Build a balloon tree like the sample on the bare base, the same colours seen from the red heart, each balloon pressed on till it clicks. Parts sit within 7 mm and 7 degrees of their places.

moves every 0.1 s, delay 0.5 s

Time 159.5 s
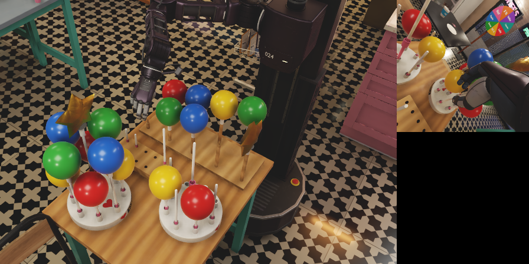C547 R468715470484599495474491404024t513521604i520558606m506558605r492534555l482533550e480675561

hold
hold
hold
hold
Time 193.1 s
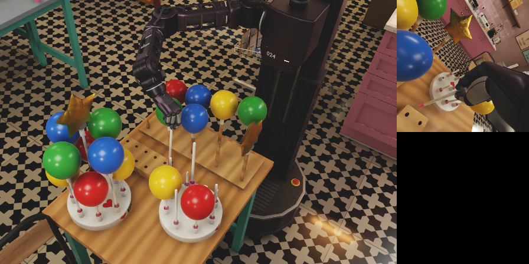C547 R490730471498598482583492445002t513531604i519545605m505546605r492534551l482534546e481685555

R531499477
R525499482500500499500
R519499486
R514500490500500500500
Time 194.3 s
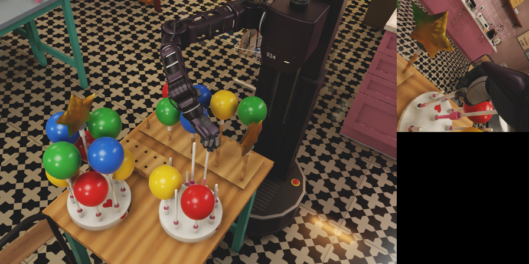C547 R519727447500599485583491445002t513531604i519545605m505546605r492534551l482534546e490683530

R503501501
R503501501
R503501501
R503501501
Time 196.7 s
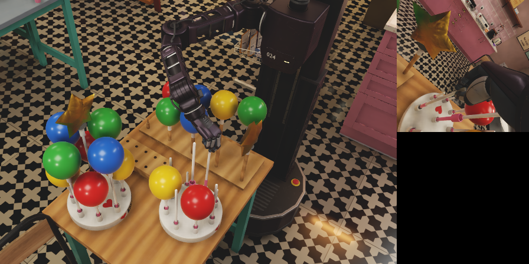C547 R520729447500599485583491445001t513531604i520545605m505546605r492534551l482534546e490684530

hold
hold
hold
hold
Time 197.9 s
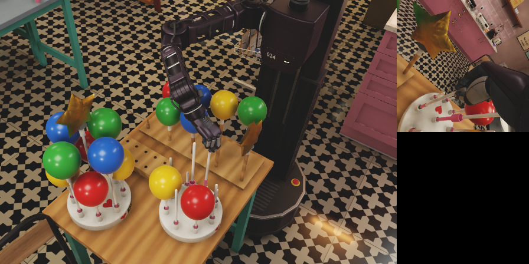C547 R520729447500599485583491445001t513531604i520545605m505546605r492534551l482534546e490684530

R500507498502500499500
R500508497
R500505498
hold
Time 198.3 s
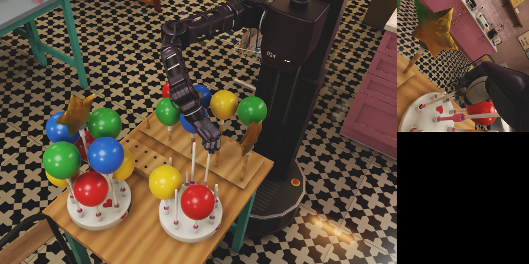C547 R520731447500599485583491445001t513531604i520545605m505546605r492534551l482534546e490684530

hold
hold
R500503500501500500500
R500507499501500499500
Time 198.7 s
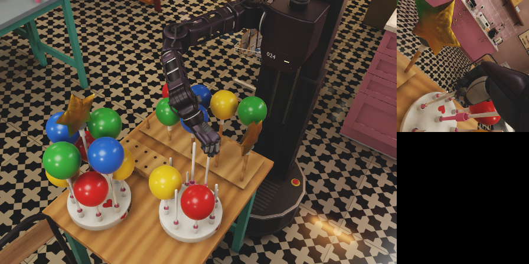C547 R520734446501599487583491444001t513531604i520545605m505546605r492534551l482534546e491686528

R500509499
R501507499
R501504500
hold
hold
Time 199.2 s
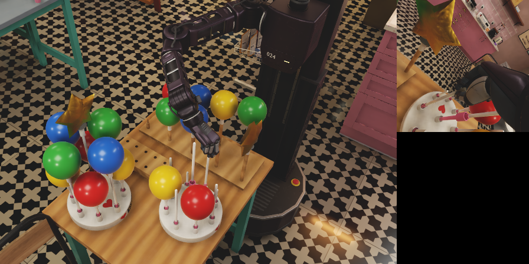C547 R519735446501599487583492444001t513531604i520545605m505546605r492534551l482534546e492687528

hold
Rt500501500i500499500m500499500
Rt500499500i500501500m500501500
Rt500497500i500504500m500504500
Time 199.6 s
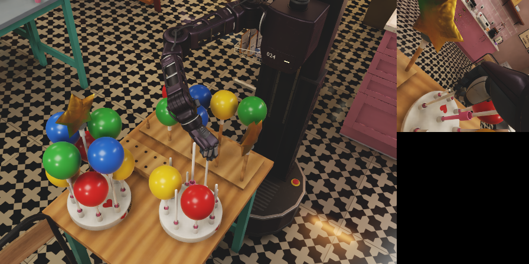C547 R519738446502599487583491444001t513531604i520545605m505546605r492534551l482534546e492689528

Rt500495500i500506500m500506500
Rt500493500i500509500m500508500r500500502l500500501
Rt500496500m500505500r500499502l500499502
Ri500504500r500499503
Ri500501500l500499502
hold
Rr500500501l500500501
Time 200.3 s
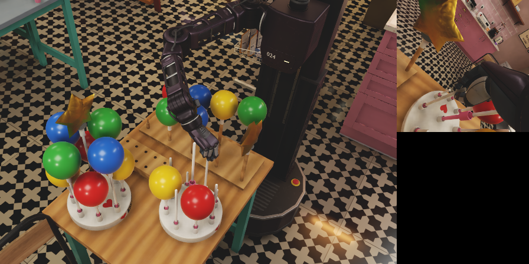C547 R519738446502599487583491444007t513529604i520548605m505549605r492534551l482534546e492689528

Rl500500501
hold
hold
hold
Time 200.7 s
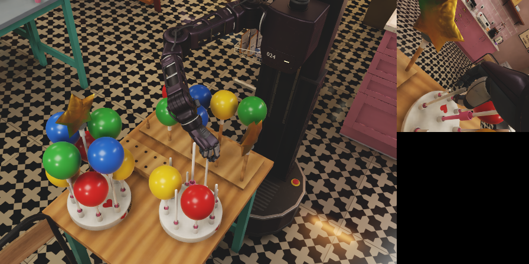C547 R519738446502599487583491444017t513525604i520554605m505554605r492533554l482533548e492689528

hold
hold
hold
hold
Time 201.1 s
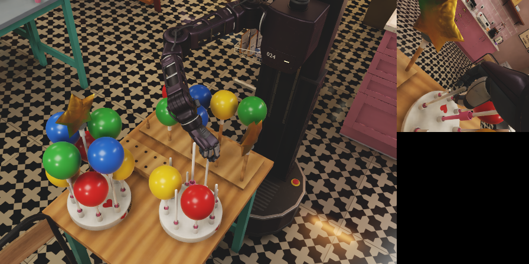C547 R519738446502599487583491444017t513525604i520554605m505554605r492533555l482533549e492689528

hold
R501488500
R501477500500499500500
R502466502499495498500
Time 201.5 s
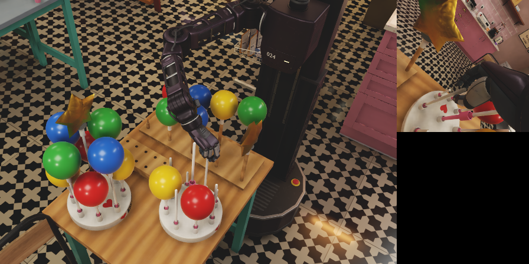C547 R519738446502599487583491444017t513525604i520554605m505554605r492533555l482533550e492689528

R504462505499491497500
R509460513498487496500e496484505
R516462523498484495500e494486509
R522468535498482494500e490493515
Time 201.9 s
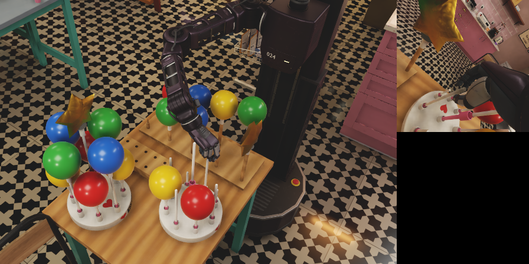C547 R519736446502599488583491444017t513525604i520554605m505554605r492533555l482533550e492688528

R525475542498481493500e489498519
R527481546499481492500e489500519
R528487547500481492500
R528493547500481493500
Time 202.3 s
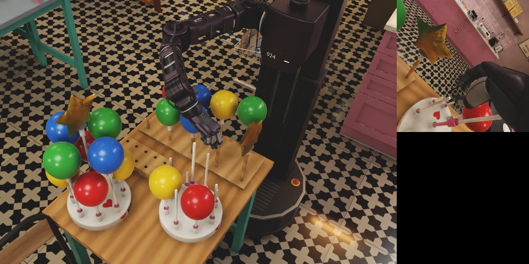C547 R521722448508599486588487454017t513525604i520554605m505554605r492533555l482533550e491683528

R528498548500481493500
R526503547501482493500e494511515
R524507544502483493500e495509513
R519510535502486495500e497510509
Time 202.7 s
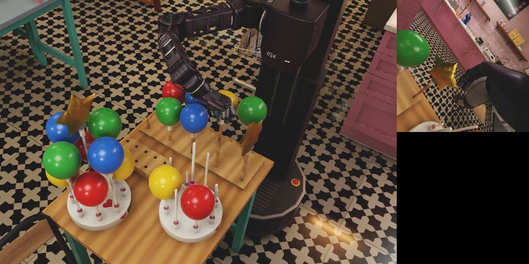C547 R531710464520597486595477479017t513525604i520554605m505554605r492533555l482533550e487680536

R514510524501491496500
R508507513501495498500
hold
hold
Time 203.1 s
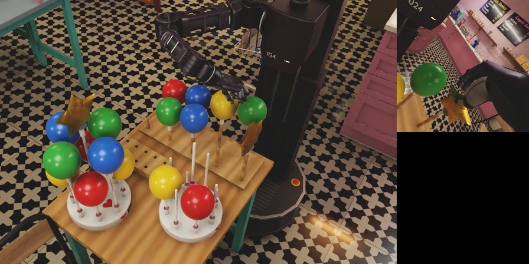C547 R543709483532594492595468504017t513525604i520554605m505554605r492533555l482533550e484684543

hold
hold
hold
R502500500
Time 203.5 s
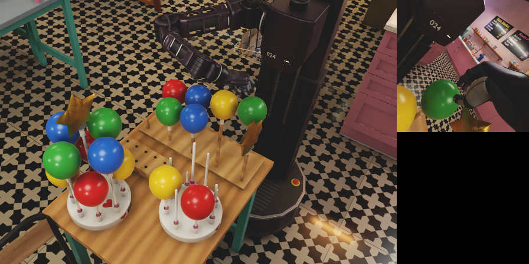C547 R549712494538592498591463518017t513525604i520554605m505554605r492533555l482533550e483688546

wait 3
Rt500498501i500503501
Rt500486502i501518500m500510501r499500505l501500501
Rt499465498i500536495m500530499r498508525l501499512
Rt498454489i499547486m499546491r497538541l497518534
Rt499459484i497536486m498541488r497570529l493553533
Rt500476486i497522488m498529487r499564509l491571507
Rt502489491m499514492l494555487
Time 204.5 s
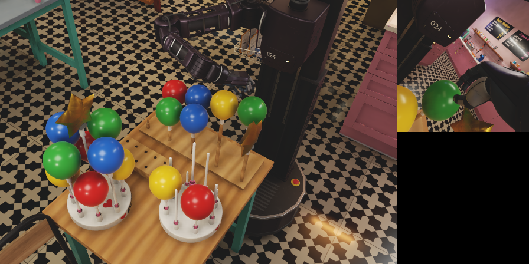C547 R549712494538592499591463518018t513524604i520555605m505554605r492533555l482533550e483688546

Rr501517492l499522486
Rm500502498l500508492
R505508500t500504504i500495504m500494504r500499503l502499501
R510523500m500494504r500496504
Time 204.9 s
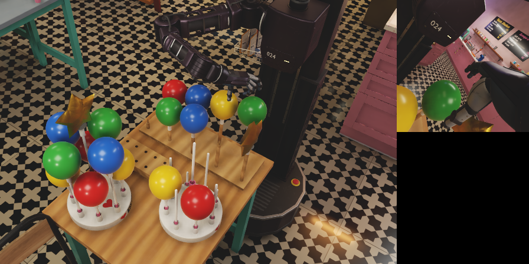C547 R549712494538592499591463518081t511479598i519601596m504597599r489567597l479549585e483688546

R515533500i500495504m500495504
R516536501499500500500t500503502i500497502m500498502r500498501e504517497
R515533501t500508505i500495503m500497501e504515497
R513529501t500501500i500499501m500500501e504513497
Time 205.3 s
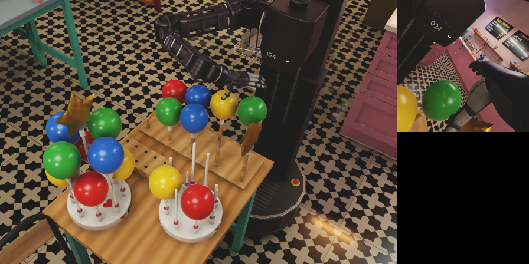C547 R549712494538592499591463518081t513469589i518610590m503610591r489608590l474602574e483688546

R510520500500500500500t500509504i500494503m500496501
Rt501526509i500485506m500491503
R502502500t500498499i500502499m500501500
Rt500491496i500505498
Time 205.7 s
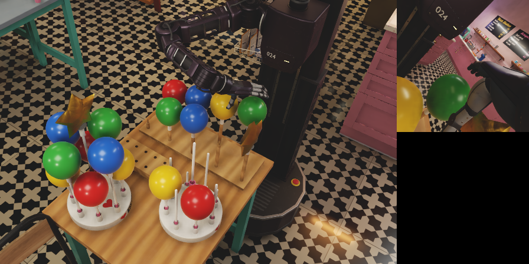C547 R554724494538592499591463518081t513473594i517604594m503605596r489605593l476601575e485694545

Rt500485492i500505497m500506498
Rt500493496m500502499
Rt500499499i500500499
Rt500504503i500495504m500494504r500495503l501496504
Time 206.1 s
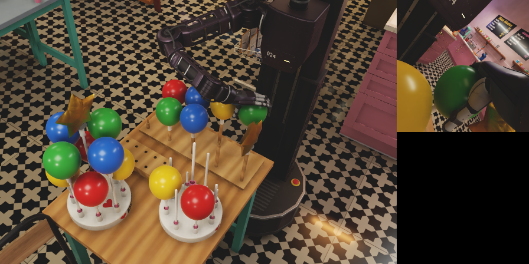C547 R557733494538592499591462518081t513483599i518599597m503600597r489604593l476601575e486698543

Rt500505503i500496503
Rt500504503i500496503m500494504r500496503l501496504
Rt500503502i500495503m500495503r500496503l500496504
Ri500495503m500495503r500496503l500495504
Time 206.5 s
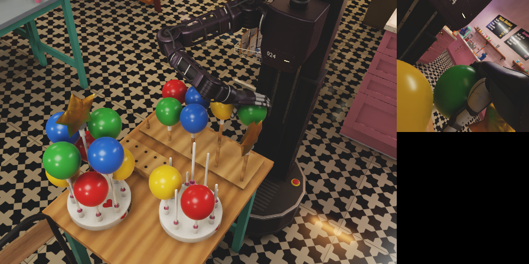C547 R557733494538592498591463518081t513473594i518604594m503605596r489604593l476601575e486698543

Rt500502501i500499501m500495503r500496503
Rt500504502i500501499m500495503r500495503l500496503
Rt500504502i500502499m500499500r500495503l500496503
Rt500504502r500495503l500496503
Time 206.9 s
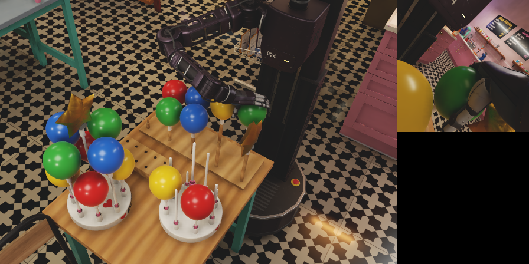C547 R557733494538592498591463518081t513478597i518600597m503599600r489600596l477597579e486698543

Rt500502501m500498500
Rt500503501i500497501m500495501
Rt500508502i500494502m500493502r500497501
Rt500512503i500493503m500493502
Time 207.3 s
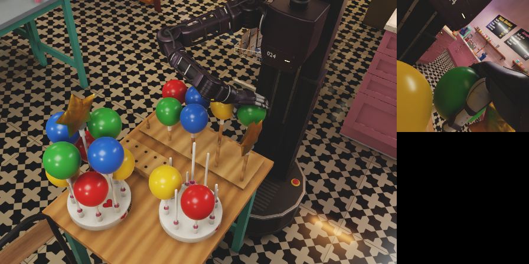C547 R557733494538592498591463518081t513481599i518598599m503594603r490595599l476592583e486698543

Rt500510503m500493502r500497501
Rt499509502i500495502m500491502r500496501
Rt499509502l500499501
Ri499495502m501491502
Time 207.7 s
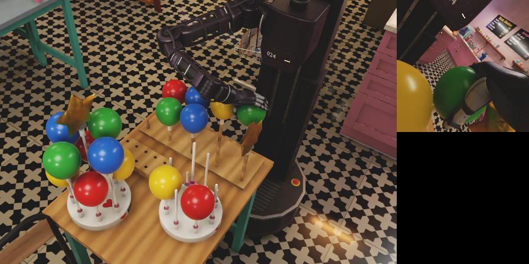C547 R557733494538592498591463518081t513486601i518597599m503593603r489591602l476588586e486698543

Rt498509502
hold
R501495500
R501486500
R502473500
R502461500
R498453499500501500500e496475500
R492448498500504500500e495471504
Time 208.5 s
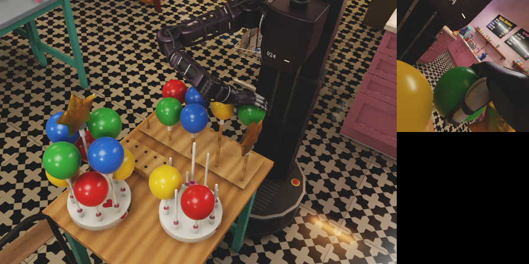C547 R557733494538592498591463518081t513489602i517594601m503591604r489589603l476587586e486698543

R485448496500508500500e494473510
R476452492500514500500e492476518
R469457488500518500500t498507501i501497501r501498500e493477521
R464462484500520500500
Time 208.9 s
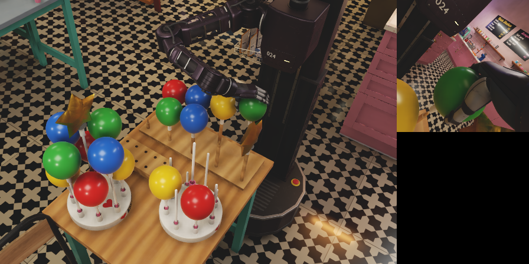C547 R557725494538592498591463518081t513489602i517593601m503591605r489589603l476587586e485694543

R463467480500520501500
R462472476500520501500
R461476471500521501500m500492501r500497501
R461480467500521500500e501488501
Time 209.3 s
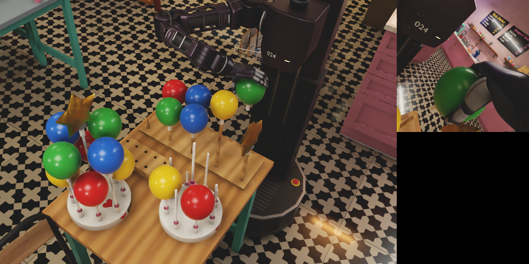C547 R551702492537593494593463508081t513489602i517593601m503591605r489589603l476587586e483682547

R463484464500520501500e503488495
R465488461500520501500e505488487
R468492457500520501500e507490483
R470495454500521501500
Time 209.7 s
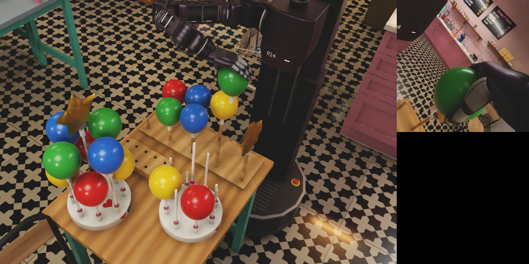C547 R534688484534593484591463481081t512490602i518593601m504591605r490588602l476587586e482675553

R474498452500520502500
R478502451500520501500
R482506448499521501500
R486509447499521502500t499506501i499498501e517495469
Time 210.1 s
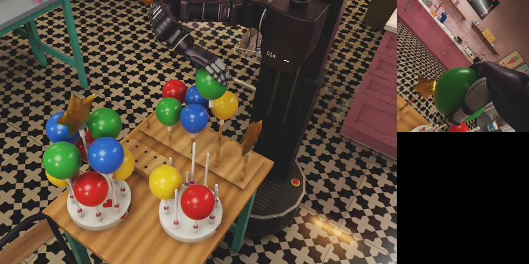C547 R519681472529593476583464458081t512490602i518593601m504591605r490588603l476587586e483671551

R490512447500521502500e521494466
R494514446500520501500e526498463
R497517449500519501500e529502462
R501519452500519502500
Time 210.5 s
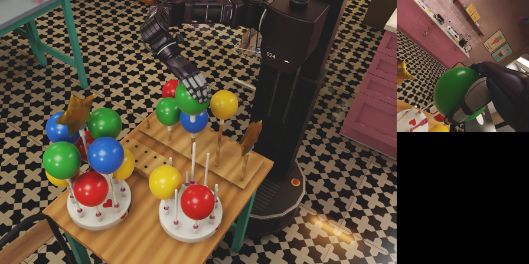C547 R506679454520593470568465436081t512490602i518593601m504591605r490588603l476587586e487668540

R503522462500517502500
R504525476499513501500
R503529489499512501500
R503534496500513501500
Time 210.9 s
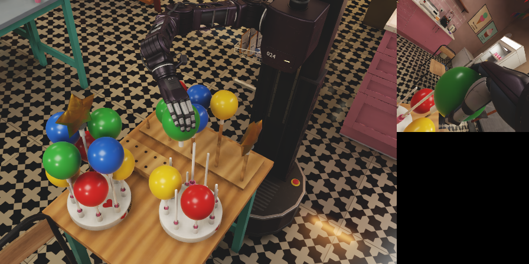C547 R498684430509593466544465417081t512490602i518593601m503591605r490588603l476587586e495666526

R503534499500512501500
R504528500500509500500e498497503
R503517501500506500500e499497501
R502507501e500498500
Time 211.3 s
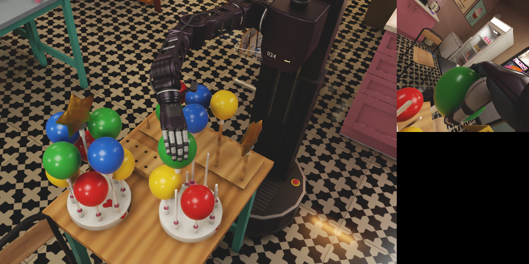C547 R496691415501594465526466409081t512490602i518593601m503591605r490588603l476587586e504668514

hold
hold
Rt498507501m501490502
hold
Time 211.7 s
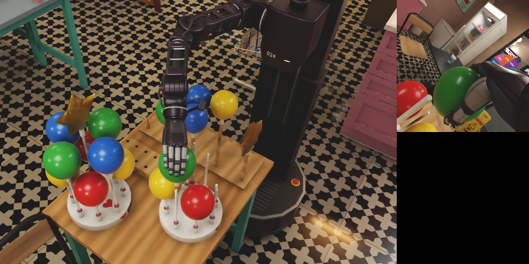C547 R497705413494594465509466406081t513489602i518593601m503591605r490588603l476587586e502670516

hold
R502498501
hold
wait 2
R501500499500501502500t496508502
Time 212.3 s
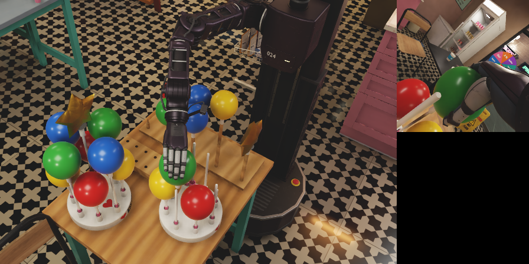C547 R497707413493594465507466406081t514487602i518595600m503592605r489590602l476587586e502669516

R500501498499501504500
R500501499499500504500
R501501500
R501502499
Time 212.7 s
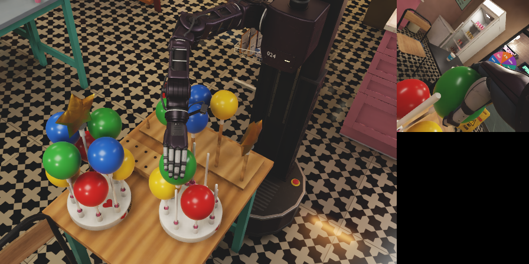C547 R497707413493594465507466406081t514487601i518595600m503593605r489590602l476587586e502669516

R500504497
R500505496
R500505497
R501505499
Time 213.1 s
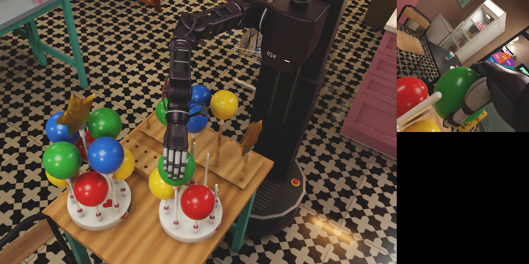C547 R496708412489593465508466406081t513486601i518595601m503592605r489590602l476587586e503668516

R501507500
R501507500
R501507500
hold
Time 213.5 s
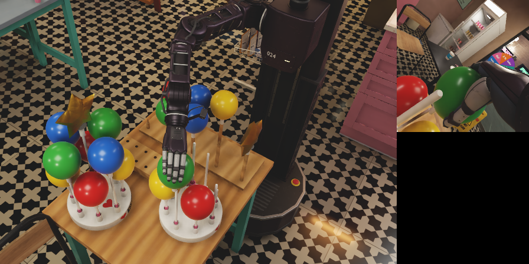C547 R496709411489593465508465406081t513486601i518595600m503592605r489590602l476587586e503670514

hold
R502503501
R502499503i499495502m501488502r502494502
R502495504
R503492504
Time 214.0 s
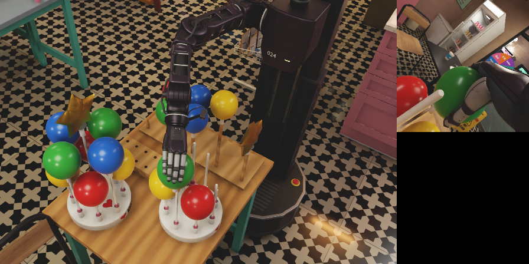C547 R496709411489593464508465407081t512487602i518595600m503593605r489590602l476587586e504671514

R503492503
R503496502
hold
hold
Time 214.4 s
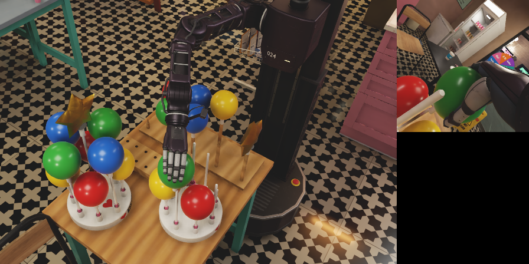C547 R496709412489593465508466406081t512486602i518595600m503593605r489590602l476587586e503670515

hold
R506492500497498504500
R511486500494495508500
R512487501493494510500
